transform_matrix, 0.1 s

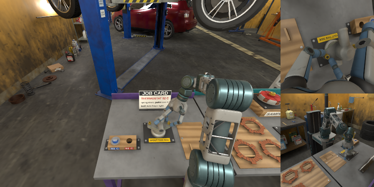R 509 -37 965, -20 33 -92, 86 51 0, 22, tips 0 -21 158, 124 0 138, 0 20 158, -124 0 138. Base. Camera 26 159 1557, 79 -3 -61, -4 -100 0
matrix: -0.466 0.862 -0.198 0.509 0.797 0.507 0.329 -0.037 0.384 -0.005 -0.923 0.965; gripper: 0.022; thumb: 0.000 -0.021 0.158; index: 0.124 0.000 0.138; middle: 0.000 0.020 0.158; ring: -0.124 0.000 0.138
base: 0.000 0.000 0.000

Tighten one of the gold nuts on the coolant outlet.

matrix: -0.749 0.573 -0.334 0.509 0.523 0.820 0.234 -0.036 0.408 0.001 -0.913 0.963; gripper: 0.012; thumb: 0.000 -0.016 0.158; index: 0.123 0.000 0.138; middle: 0.000 0.015 0.158; ring: -0.123 0.000 0.139
